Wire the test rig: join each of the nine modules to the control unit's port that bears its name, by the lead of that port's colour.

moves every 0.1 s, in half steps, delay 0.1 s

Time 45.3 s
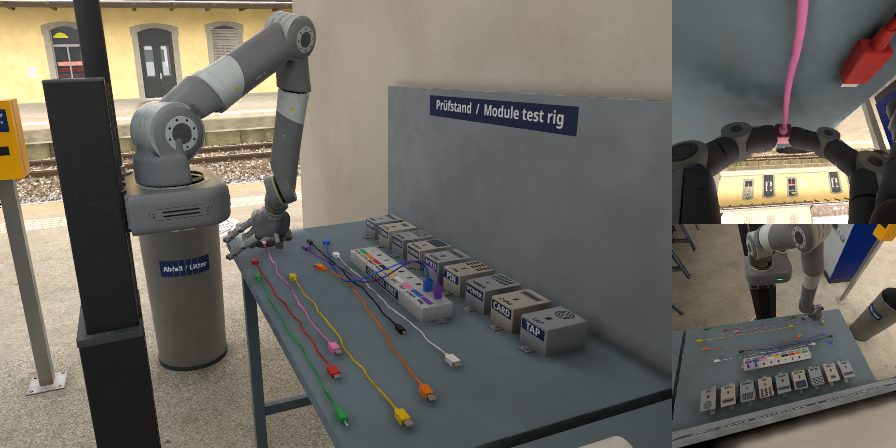C517 R440631645471576558407492463009t500482656i530607670m500514659r470607669e472483588

Rt500508496i500492505m500484491r500492505
Ri500491504r500491504
Ri500494503r500493503
Rr500495502
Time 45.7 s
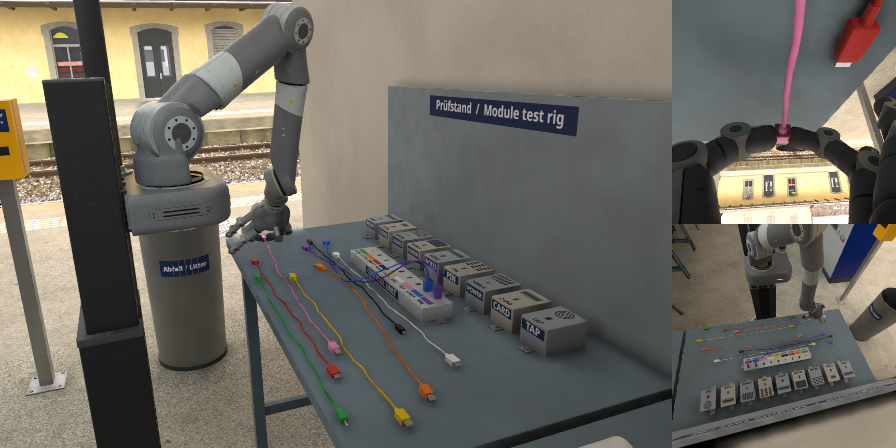C517 R440628645470576558407492463010t500481656i530597675m500514660r470597675e471478585

R502494500i500498501
R510476502498498496500
R520452500494498490500
R532422498490496484500
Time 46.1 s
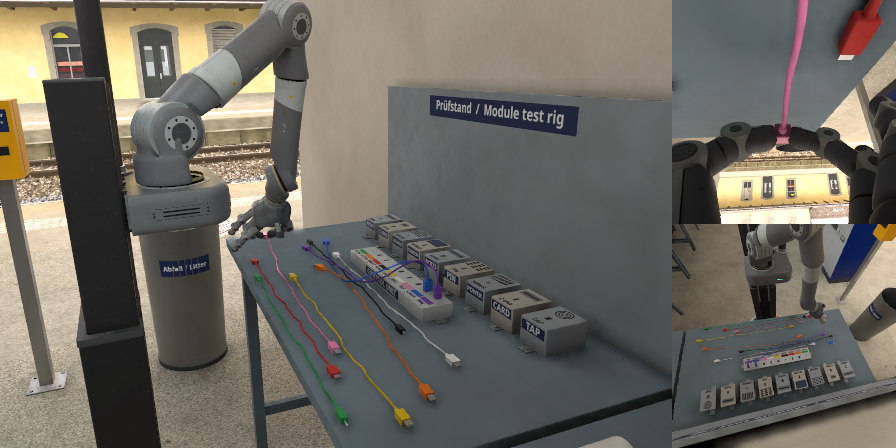C517 R441624645472577557407493463010t500481656i530595677m500514660r470594676e470476584

R542406497488496478500t500509495m500483490
R544420491490496480500t500512494m500480488
R538444485490498484500t500514492m500477485
R538456483490498486500t500516491m500474483e477460456
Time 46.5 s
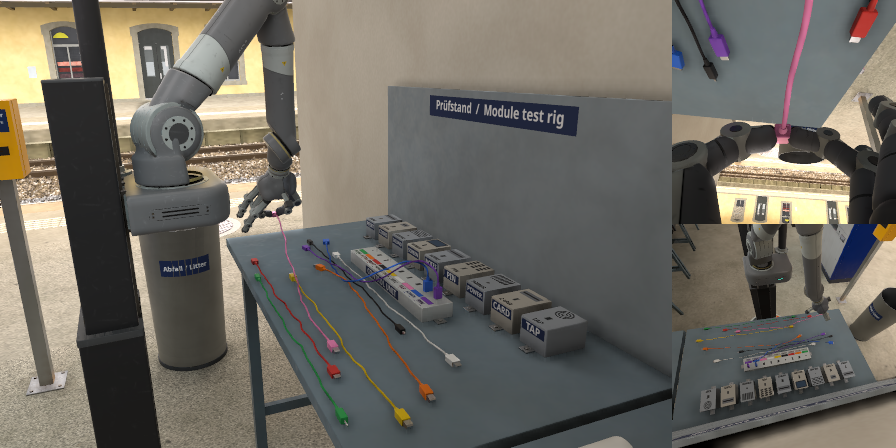C517 R450606643482585550408504460010t500481656i530594677m500514659r470594676e461458571

R538456481492498486500t500519489m500470479e460460469
R546460467490500482500t500519488m500469477e432458483
R557468449486500478500t500517490m500471480e418460491
R563472439484502478500t500519488m500468477e422466491
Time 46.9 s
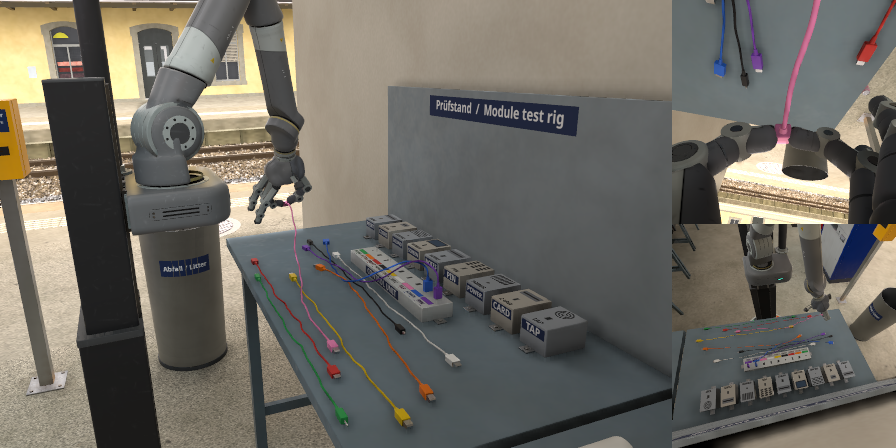C517 R460597636493590543410513459009t500482656i530594677m500514659r470594676e451449564

R569480431480504476500e432474497
R569488425478504476500
R563494433478506480500
R555496441478506484500
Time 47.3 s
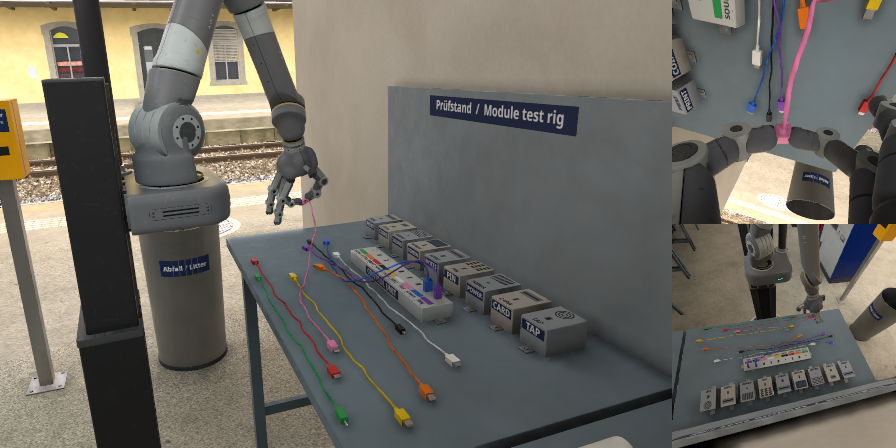C517 R475593621509595531412522459009t500481656i530594677m500514660r470594676e436443562

R551496445480506484500
R553496445478508486500
R557496441474508488500
R559494439472510488500
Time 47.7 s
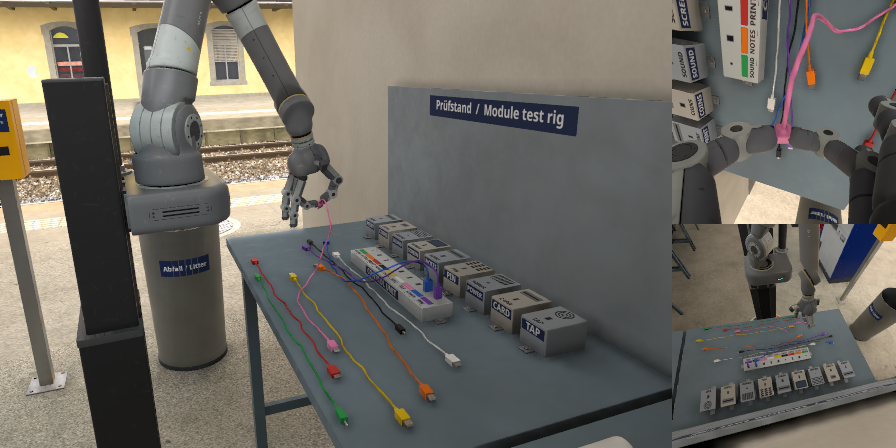C517 R486592609519597518412525459009t500481656i530594677m500514660r470594676e427442567

R565496433470512488500
R575494423464512487500e459552591
R585496417456514489500e468572608
R593498419452514491500e494588612
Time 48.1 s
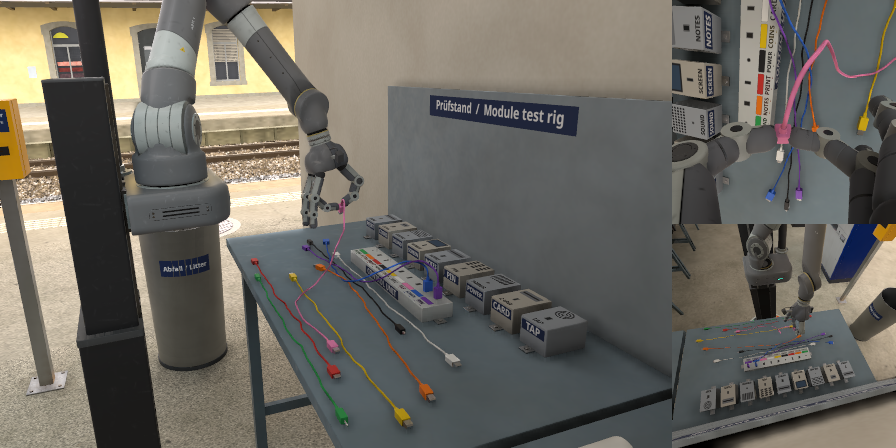C517 R503590591528596490411522461009t500481656i530594677m500514660r470594676e419449581

R597502417450514495500
R599504417450514497500
R599510419452512499500
R599518421454510501500
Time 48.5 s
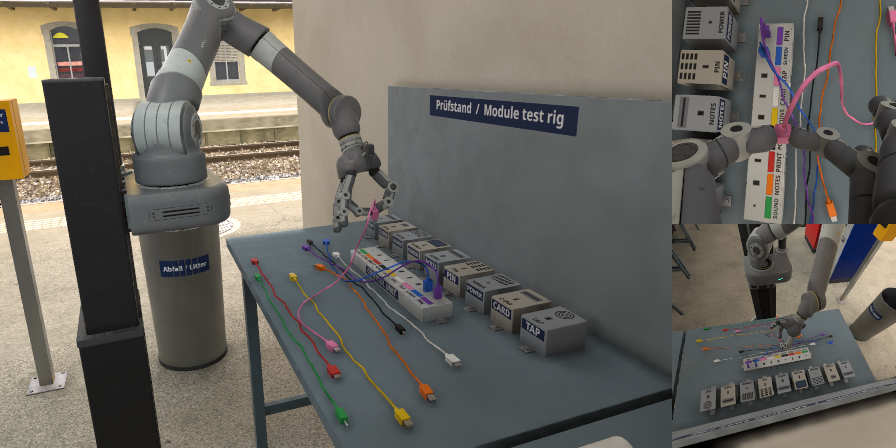C517 R524590573527585454407511465009t500481656i530594677m500514660r470594676e424469603

R593536425456510501500e585632553
R581562437460506501500
R561586453470504502500e566642531
R532602470e534636526
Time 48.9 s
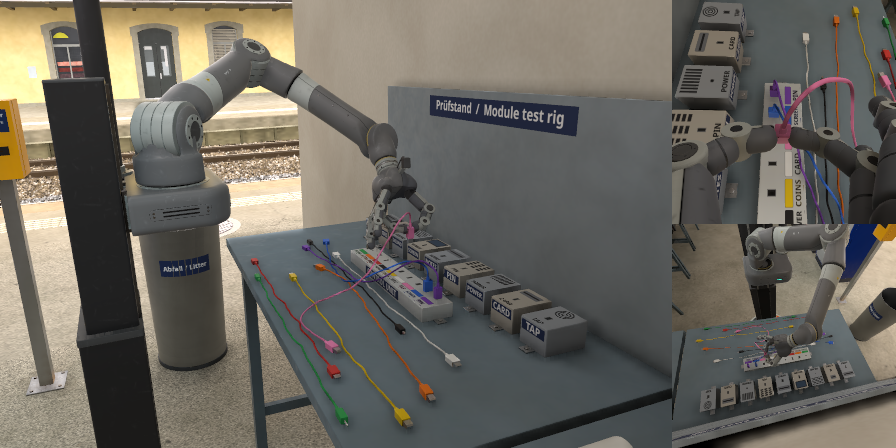C517 R541597558522569431405499469009t500481656i530594677m500514660r470594676e442497615

R512602486e510618520
R502580496500498498500e496590514
R500552500t500521488m500467476e494560508
R500524500t500520488e494528504
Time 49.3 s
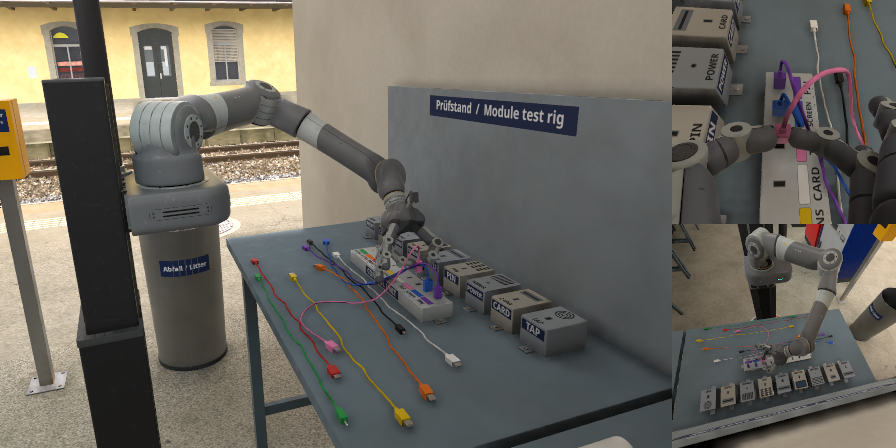C517 R546619554521564426405497470009t500481656i530594677m500514660r470594676e447523619

Rt500518490i500499500m500470479
Rt500515492i500497501m500474483r500496502
R498500500t500512495i500495502m500478488r500494502
R500502500500500502500t500510496i500497501m500482491r500496501
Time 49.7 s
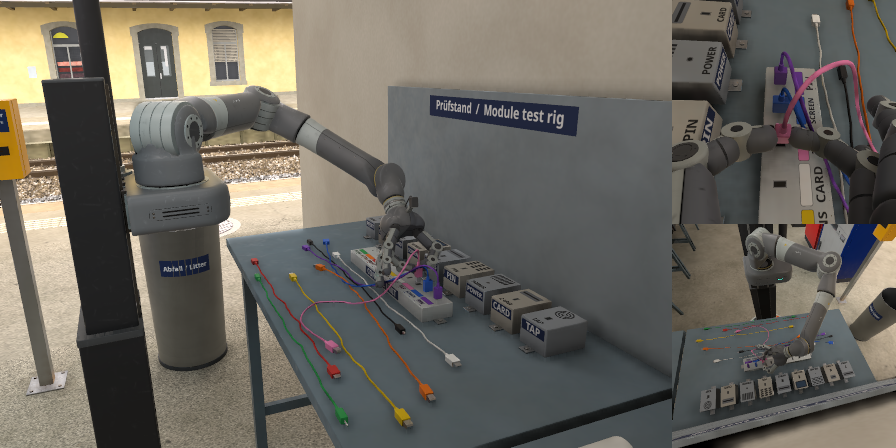C517 R546620554521564426405497470009t500482657i530593677m500514660r470594677e446527619

R500504500500498502500i500499500r500501500
R502506500500498502500i500502499m500482490r500504499
R500508500
R500508500i500503499r500502499
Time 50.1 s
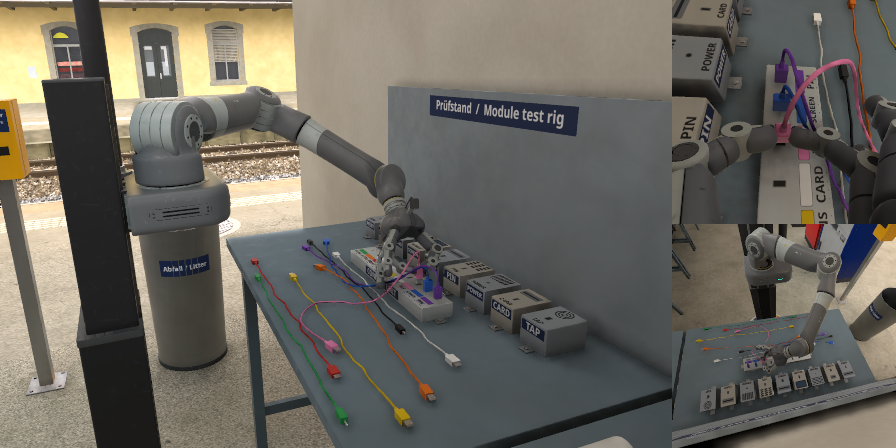C517 R546621554521565427405496469010t500481657i530591678m500514661r470593677e447527619

R500508500
R500508500
R500510498
R500510498t500511495i500501499m500480489
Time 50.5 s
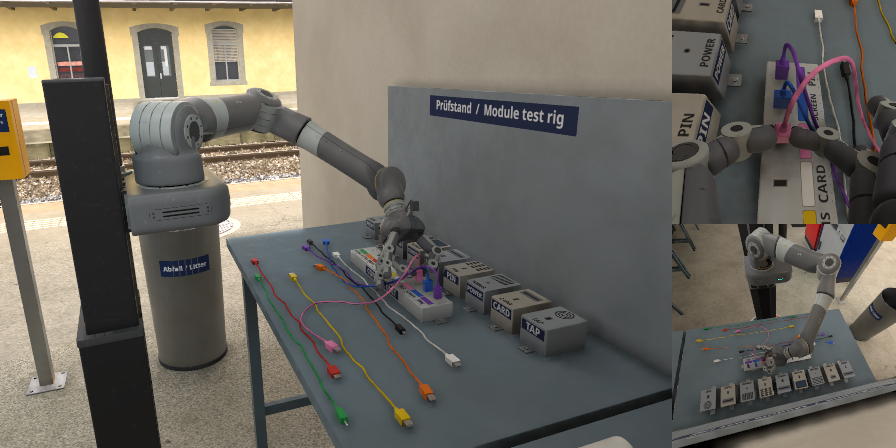C517 R546623555521564427405496469010t500481657i530593677m500514661r470594677e447528619

Rt500513493m500477486r500501500
Rt500515492m500474483
Rt500517490i500501500m500471480
Rt500519488m500468477
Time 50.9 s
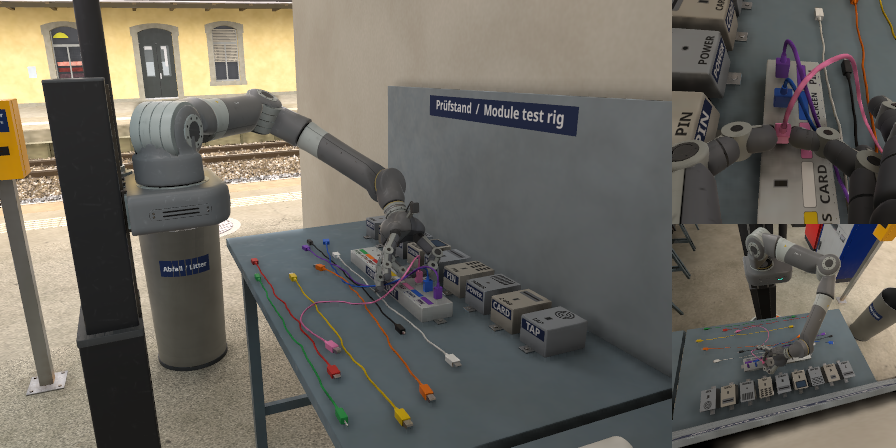C517 R546624555521565427405496469009t500482657i530594676m500514660r470595676e447529619

Rt500521487m500466474
hold
R498504498
R498510498
R498516498
R498520498
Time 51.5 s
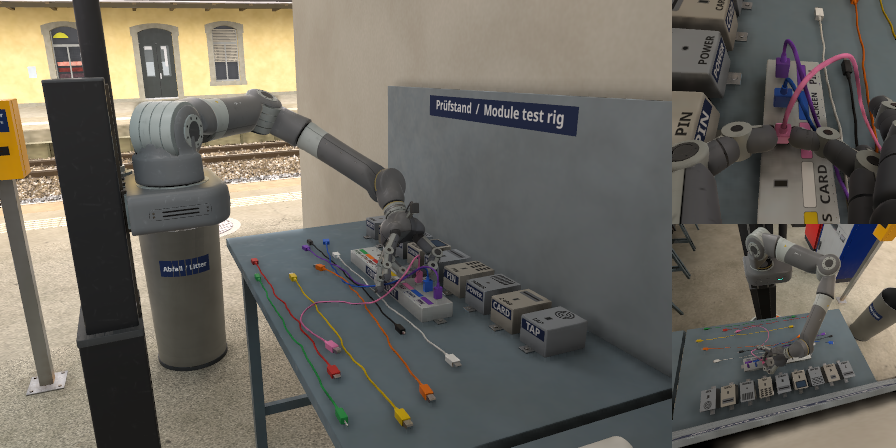C517 R546624555522564427405496469009t500482657i530595676m500514660r470595677e447529619

R498522498
R498526498
R500522496
hold
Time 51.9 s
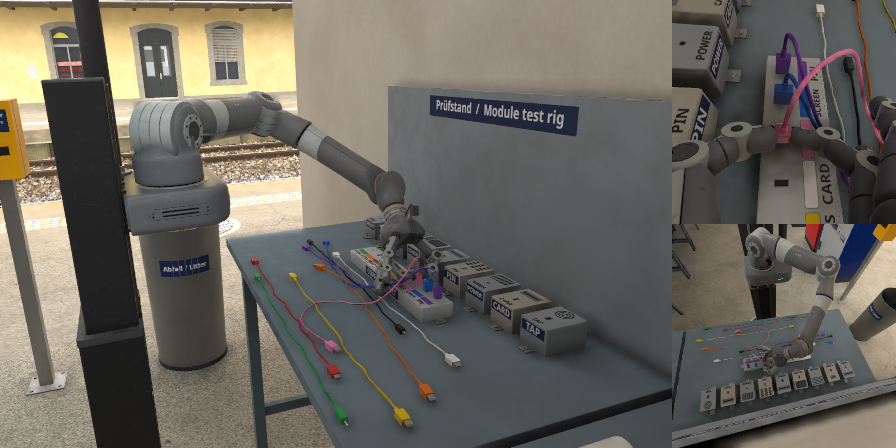C517 R546626555522564427405496469009t500482657i530595676m500514660r470595677e447531619

hold
R498510498t500519489i500503499m500469478r500502498
R498502498t500508495i500514492m500484489r500514492
R498500498t500496500i500521488m500503498r500520488
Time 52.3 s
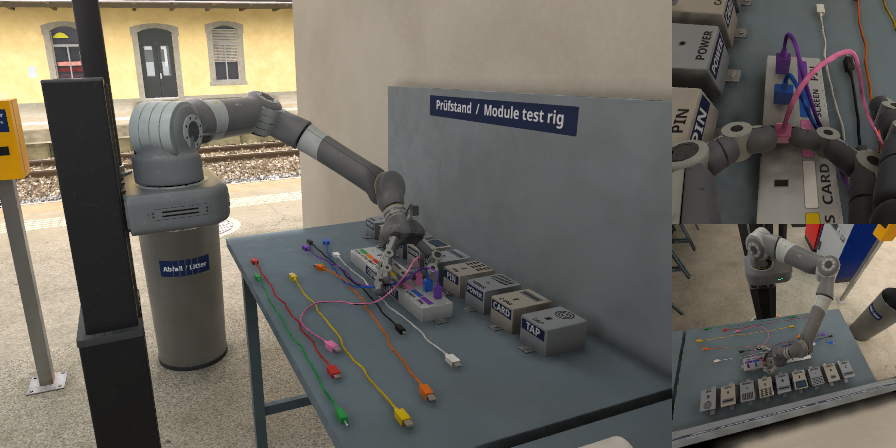C517 R546626555522565427405496469009t500482657i530595676m500514660r470595676e447530619

Rt500492501i500521487m500510500r500522486
R500502498t500491502i500518487m500512500r500519487
R500498500t500492502m500511501r500511492
R496482512502500498500t500497501m500504501r500506495
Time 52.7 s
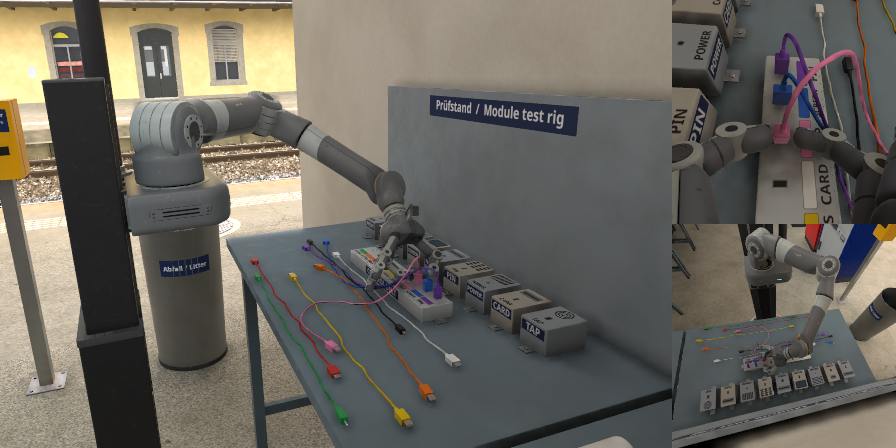C517 R546626554521565427405496469019t500477657i530617664m500519659r470616664e447530619

R494464524508500496500i500503497
R492456526522500488500t500501500m500499500
R492456518534500478500m500499500r500504497
R494458510540500475500i500504497
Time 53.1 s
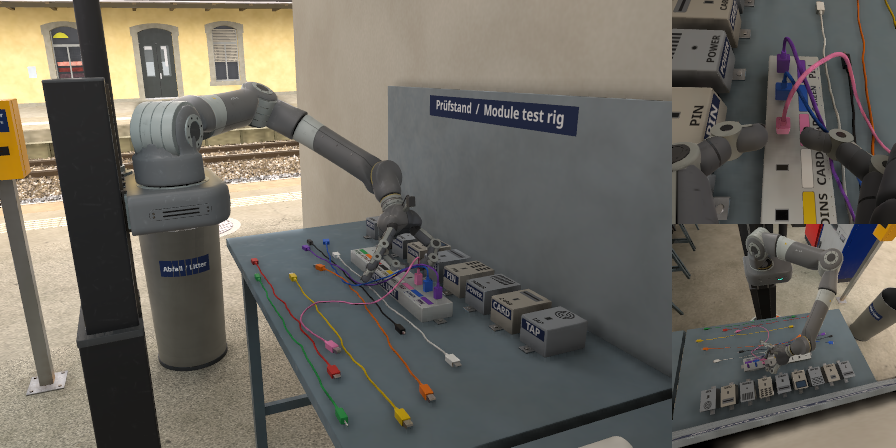C517 R545620559524569432405503469030t500473658i530622659m500526660r470621660e444522620

R494460506544500475500m500499500r500503497
R494458506542500475500i500502498
R494454504538500477500e501378450
R492432510530500486500e491386448
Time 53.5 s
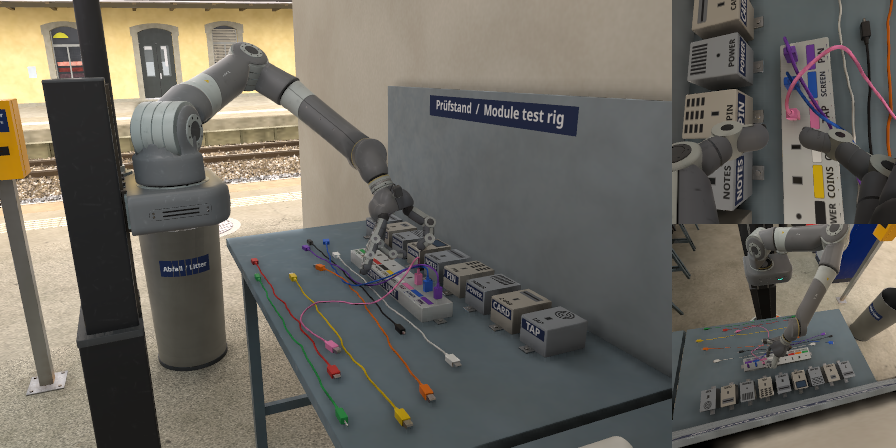C517 R544611561540581457409531474028t500473658i530625657m500525660r470625657e440496615

R488404522520498500500e469400452
R473406544518494514500e461410451
R453434569524490524500
R441466587528490530500
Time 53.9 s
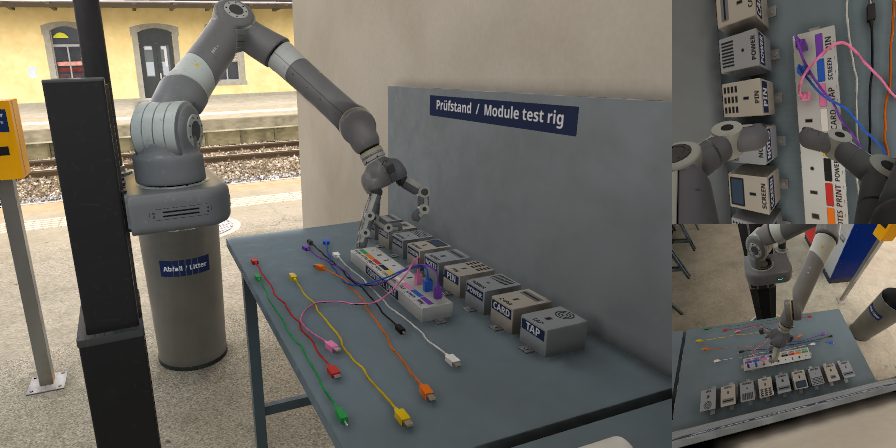C517 R540593567542587474410537479028t500473658i530624657m500525660r470625657e434473604

R435490593530488532500
R433504595534486534500
R433510595537486537500
R433510595537488537500
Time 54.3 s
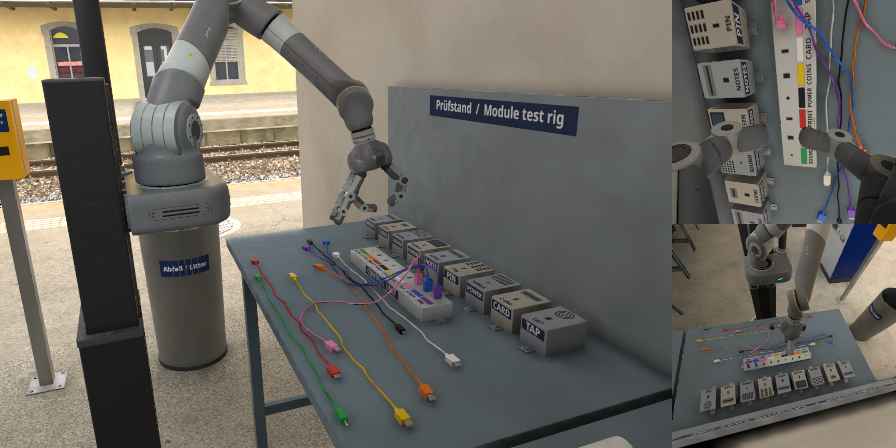C517 R525589588522598498405521478028t500473658i530624657m500525660r470625657e434459590

R433512595539486537500
R433522595540486535500
R435536591540486533500
R443560579540486531500
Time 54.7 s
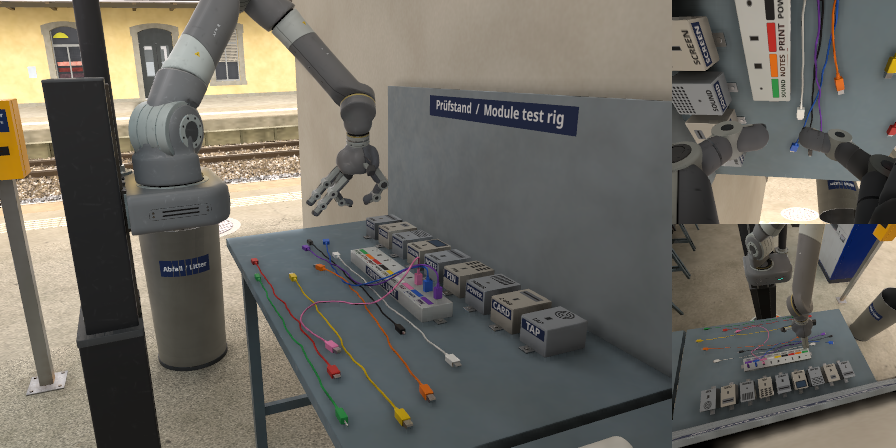C517 R510592609496596527404504472028t500473658i530624657m500525660r470625657e444455581

R453586565538488529500
R467602548530490524500
R478606532520494516500e580592529
R484592520512496508500
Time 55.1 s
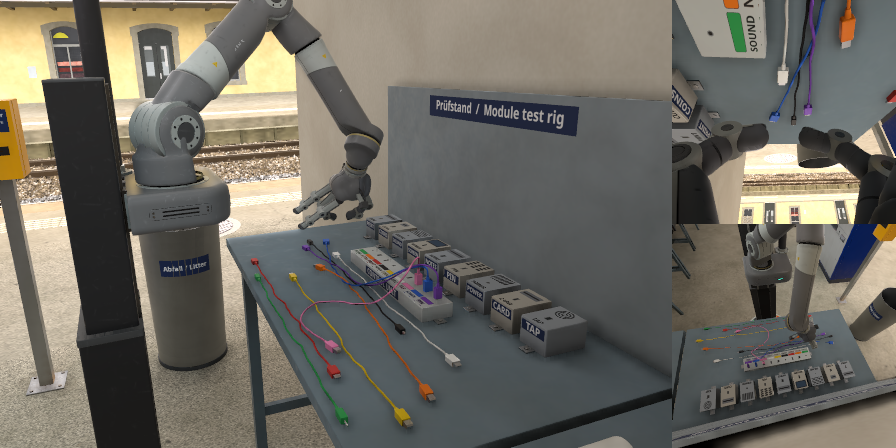C517 R499609625475584548407493463028t500473658i530624657m500525660r470625657e463468583

R486570512
R492544506
hold
R498504500
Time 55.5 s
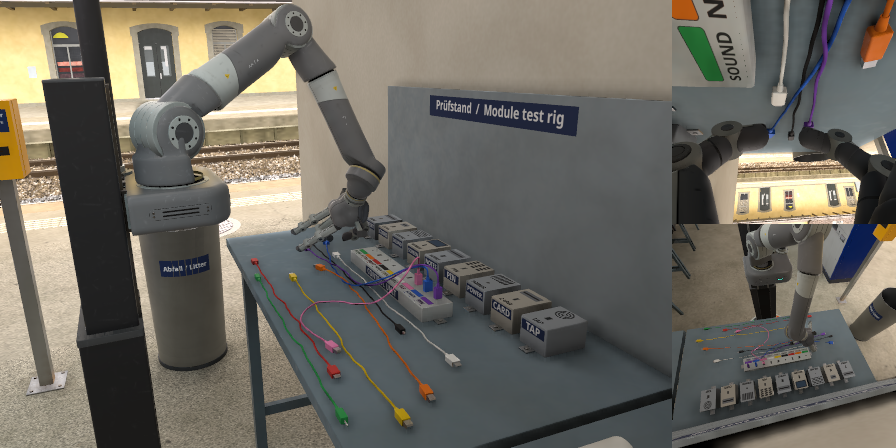C517 R497624628471580552408492461028t500473658i530624657m500525660r470625657e471481588

hold
hold
R498518504500502500500
R496546512500504500500
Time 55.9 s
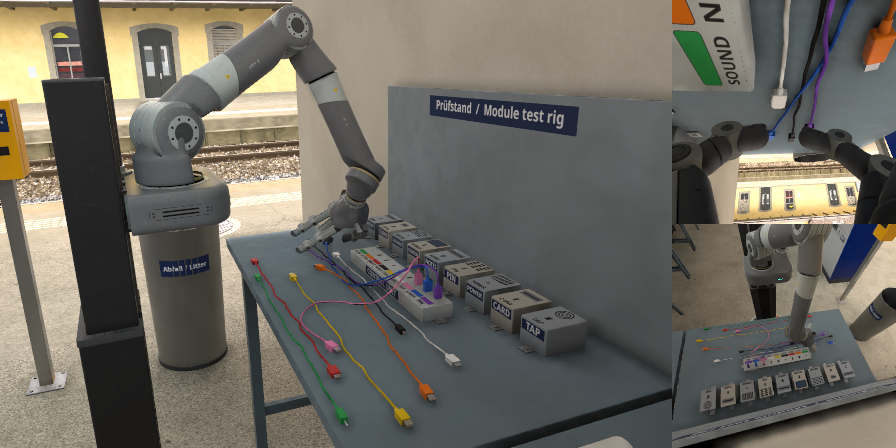C517 R497625628471580552408492461028t500473658i530624657m500525660r470625657e471481588

R494556514498504502500
R498544508
R498530504
R500520500
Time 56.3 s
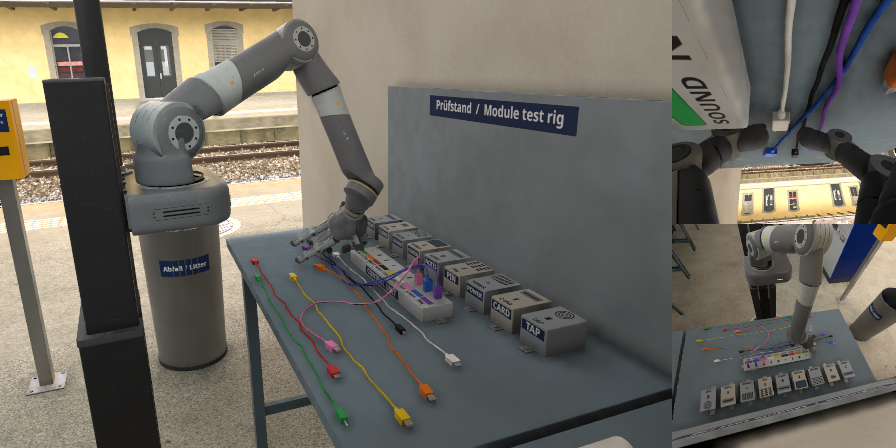C517 R496635630471581552407491463028t500473658i530624657m500525660r470625657e474489591

R500516500
R500518498
R498520496
hold
